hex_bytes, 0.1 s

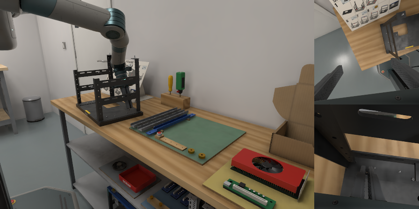R -159 363 1076, 26 91 -34, -80 0 -60, 8. L -524 -87 1433, 0 100 0, 50 0 -86, 128. Base. Camera 1219, 0 31 95, 100 0 0

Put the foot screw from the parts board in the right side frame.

7FD7FE80D800800800FFF800800800800800800000800800800
